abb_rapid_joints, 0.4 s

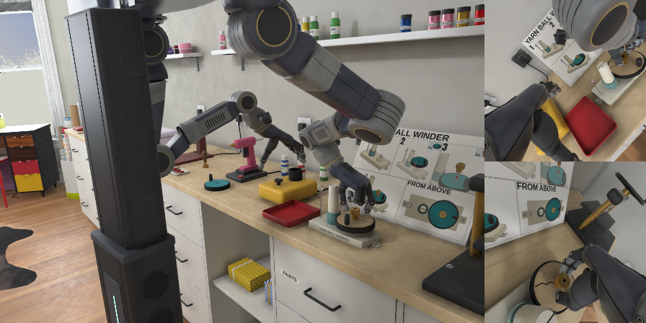R joints 21 52 -100 71 29 -97 136, 475 -159 89, 0 1 -100, 29 -96 -1, 34, tips 15 22 124, 24 71 125, 6 71 126, -10 41 66, -22 39 59. L joints -13 2 -5 109 2 -74 -3, 435 76 186, 0 0 -100, -94 35 0, 96, tips 15 26 115, 21 -120 115, 4 -121 116, -13 -121 113, -28 -116 93. Torso joints 807. Base. Camera -427 -718 522, 64 73 -26, 74 -67 -6
T_ROB_R: MoveAbsJ [20.9,52.1,-100.3,71.5,29.2,-96.8,136.4], vmax, fine, tool0;
T_ROB_R: g_MoveTo 33.8;
T_ROB_R: Set_thumb [14.8,22.2,124.1];
T_ROB_R: Set_index [24.1,71.1,124.9];
T_ROB_R: Set_middle [5.8,70.8,125.6];
T_ROB_R: Set_ring [-9.8,40.6,65.8];
T_ROB_R: Set_little [-21.6,38.9,59.2];
T_ROB_L: MoveAbsJ [-12.8,2.3,-5.1,109.0,1.7,-74.3,-2.7], vmax, fine, tool0;
T_ROB_L: g_MoveTo 96.0;
T_ROB_L: Set_thumb [15.1,26.1,114.8];
T_ROB_L: Set_index [20.9,-119.6,115.3];
T_ROB_L: Set_middle [3.9,-120.8,116.3];
T_ROB_L: Set_ring [-12.5,-121.1,112.6];
T_ROB_L: Set_little [-27.9,-116.0,93.3];
Set_torso [806.7];
Set_base [0.0,0.0,0.0];

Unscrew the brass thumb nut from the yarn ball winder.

T_ROB_R: MoveAbsJ [6.4,51.4,-76.0,45.8,41.2,-107.6,161.8], vmax, fine, tool0;
T_ROB_R: g_MoveTo 33.5;
T_ROB_R: Set_thumb [15.4,22.9,124.0];
T_ROB_R: Set_index [24.2,71.9,125.4];
T_ROB_R: Set_little [-21.4,39.0,58.9];
T_ROB_L: MoveAbsJ [-12.8,2.3,-5.1,109.1,1.8,-74.4,-2.7], vmax, fine, tool0;
T_ROB_L: Set_thumb [15.1,26.3,114.7];
T_ROB_L: Set_index [20.9,-119.7,115.2];
T_ROB_L: Set_middle [3.9,-121.0,116.2];
T_ROB_L: Set_ring [-12.6,-121.4,112.2];
T_ROB_L: Set_little [-28.1,-117.4,91.9];
Set_base [0.1,-0.1,0.0];
